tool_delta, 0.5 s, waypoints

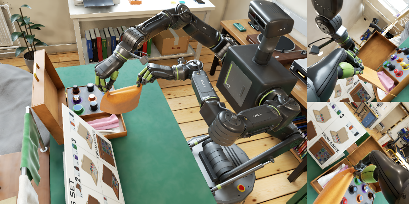R -134 642 723, -13 99 -6, -78 -14 -61, 0, tips 16 42 125, 24 50 126, 6 49 126, -10 43 56, -22 41 51. L -2 639 768, -67 71 -21, 73 68 -5, 0, tips 16 -43 126, 25 -51 126, 7 -50 127, -10 -43 56, -22 -42 51. Base. Camera 1635, 5 69 72, 100 -8 0

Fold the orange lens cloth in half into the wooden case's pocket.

R499501501500500500500t501516494i497492496m499493496r500500500l501499501 L501500500500500500500t501481493i497510496m499510494r500500500l500500500 B599478501
